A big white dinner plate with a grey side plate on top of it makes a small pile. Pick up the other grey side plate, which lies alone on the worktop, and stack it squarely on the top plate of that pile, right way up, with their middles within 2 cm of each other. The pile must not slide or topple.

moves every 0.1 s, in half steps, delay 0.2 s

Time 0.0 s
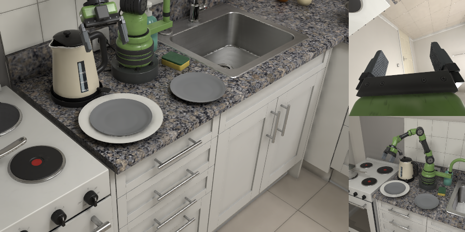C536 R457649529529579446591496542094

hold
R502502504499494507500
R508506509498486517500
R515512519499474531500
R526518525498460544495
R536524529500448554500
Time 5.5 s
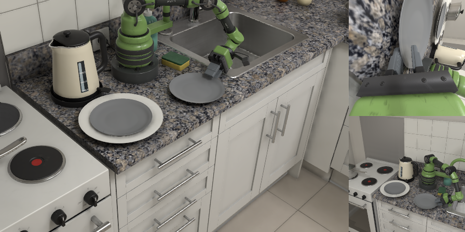C536 R537719606448551432469414460021

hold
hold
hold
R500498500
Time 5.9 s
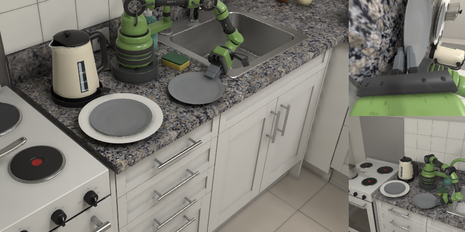C536 R537719605447550431470413461005

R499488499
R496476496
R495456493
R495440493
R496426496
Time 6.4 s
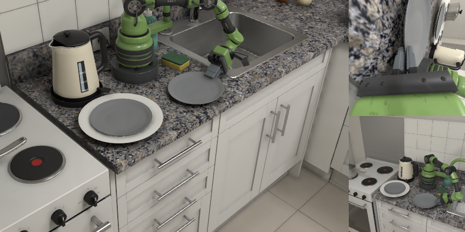C536 R537718605447551432469414460005

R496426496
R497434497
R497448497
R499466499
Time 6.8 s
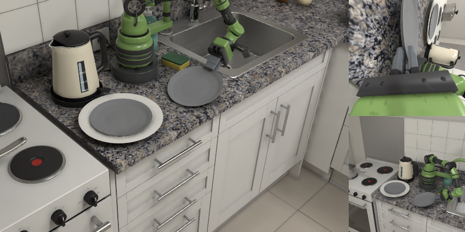C536 R536708604447550431469413460010

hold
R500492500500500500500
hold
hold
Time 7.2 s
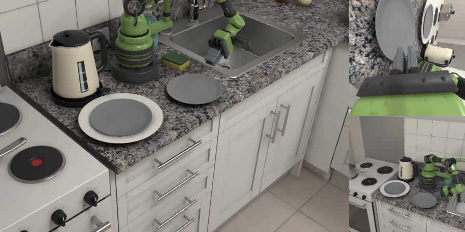C536 R536702604447550431470413460000

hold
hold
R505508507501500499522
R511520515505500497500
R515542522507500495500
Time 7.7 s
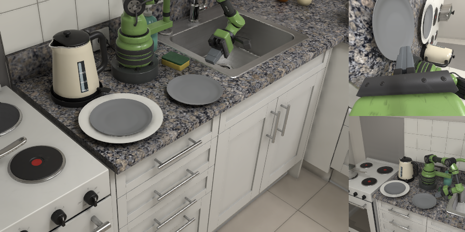C536 R536701604447550431469413460000

R518564524508500494500
R514576518
R508576509
R498562496499500501500
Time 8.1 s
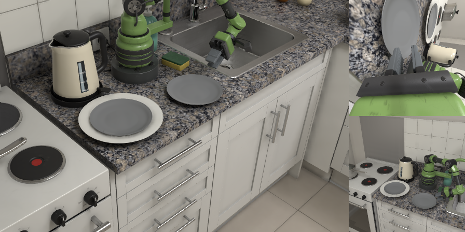C536 R538706607448553433468415458022

R491546486495500503500
R485530478492500506500
R482520476491498508500
R482512476492498506500
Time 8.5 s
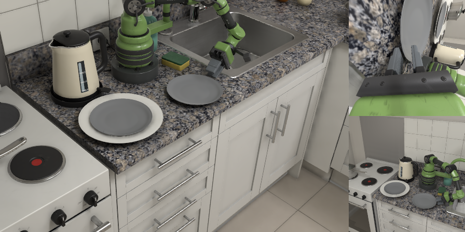C536 R538716607448553433468415458022

R482506478492500506500
R485502481
R488502484
hold
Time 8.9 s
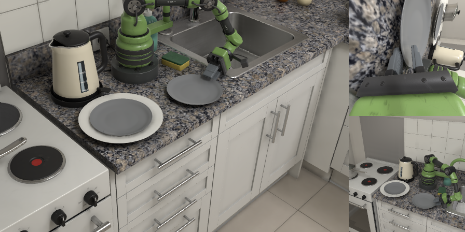C536 R535719604447548430471412462022

R494500492
R496500496499500501478
hold
R499500499
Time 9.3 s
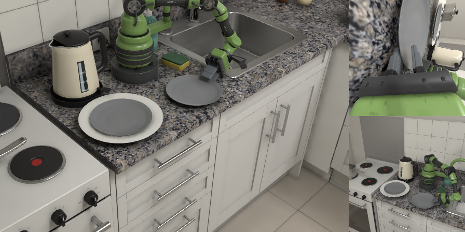C536 R534719602446547430472412463022

hold
R499494499500500500500
R498484496
R495466493501500499500
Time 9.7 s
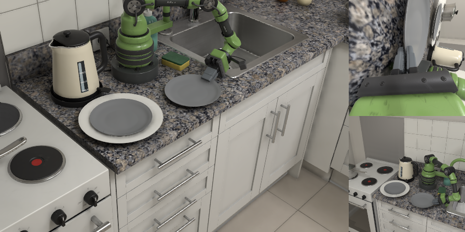C536 R534719601446546430472411463005

R494448492501500499500
R494432495501500499500
R496424496501500499500
R497426497
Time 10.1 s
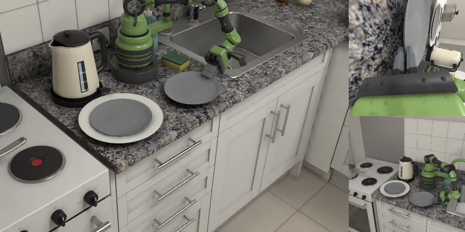C536 R533714600447549431470413461005

R499434499500500500500
R499450499
hold
hold
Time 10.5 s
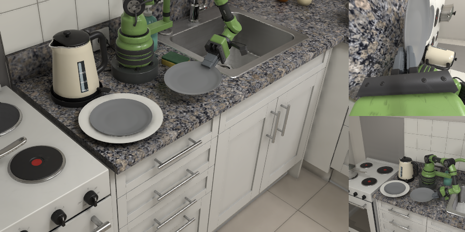C536 R533704600447550431469414460005

hold
hold
hold
R487498488499502501500
R470498476499506501500
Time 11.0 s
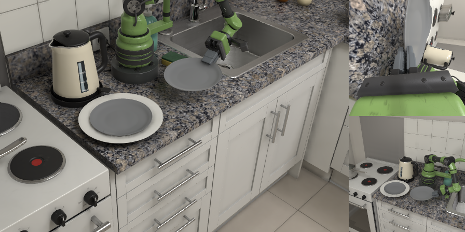C536 R533701600447550431469414460005

R449496458499510501500
R431496442499514501500
R415496427499518501500
R403496417499520501500
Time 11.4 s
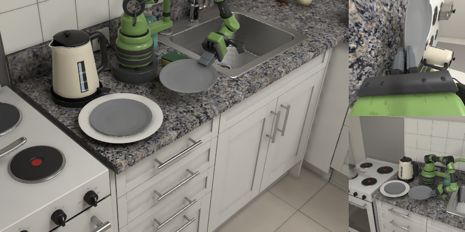C536 R528701596446551433468414461005

R395496410497522500500
R392496407499522501500
R392496407499522501500
R392500407499522501500
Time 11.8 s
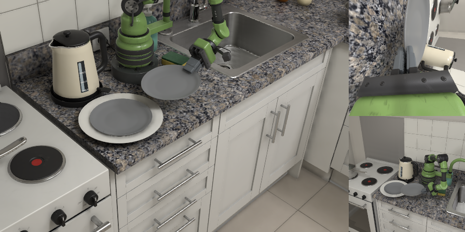C536 R514701583439551439464414464005

R392506407499522501500
R394514409499522501500
R401524415499522501500
R412530422499518501500
